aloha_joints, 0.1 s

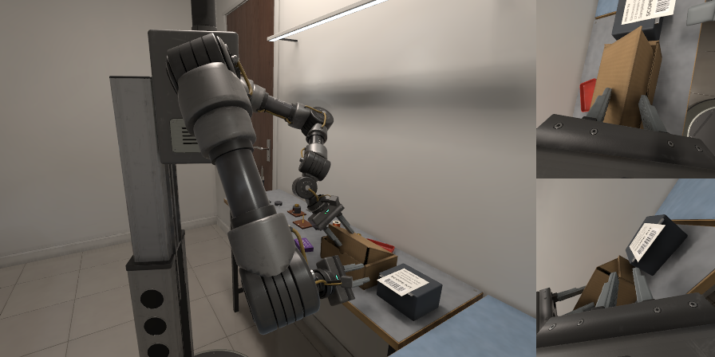R joints 21 33 -101 89 66 -8 -96, 453 -152 92, 92 38 -12, 20 -69 -69, 26. L joints 73 6 -125 106 -41 -66 -80, 466 16 119, 62 -22 -75, -78 -32 -54, 49. Torso joints 888. Base. Camera 129 -795 543, 10 96 -26, 99 -10 1
[1.273, 0.100, -2.183, 1.854, -0.710, -1.145, -1.405, 0.44, 0.359, 0.572, -1.765, 1.545, 1.161, -0.147, -1.674, 0.24, 0.888, 0.000, 0.000, 0.000]

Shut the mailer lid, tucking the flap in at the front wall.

[1.291, 0.114, -2.200, 1.858, -0.645, -1.070, -1.433, 0.56, 0.357, 0.575, -1.757, 1.533, 1.153, -0.131, -1.623, 0.24, 0.888, 0.000, 0.000, 0.000]
